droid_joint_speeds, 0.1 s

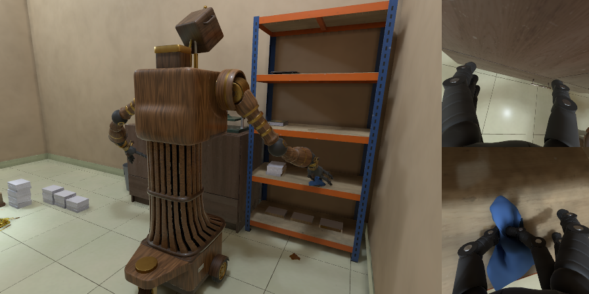R joints 15 33 55 31 -33 79, 624 -608 471, 63 -23 -74, -18 -97 16, 1, tips 0 -29 144, 23 77 145, 0 -10 141, -23 76 146. L joints -22 60 47 141 -44 17, 356 738 490, 67 -14 -73, 11 -95 28, 126, tips 0 76 145, 23 -74 147, 0 -74 147, -23 -74 147. Torso joints 526. Camera -1072 -753 1029, 87 45 -21, 47 -88 2

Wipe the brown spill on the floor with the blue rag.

[-0.17, -0.17, 0.40, -0.47, -0.15, 0.45, 1.00, 0.000, 0.028, -0.019, 0.000, 0.013, 0.006, 0.000, -0.028, -0.028, 0.000, 0.009, 0.004, 0.00, 0.00, 0.01, 0.00, 0.01, 0.00, 0.00, 0.000, 0.000, 0.000, 0.000, 0.000, 0.000, 0.000, 0.000, 0.000, 0.000, 0.000, 0.000, 0.000]
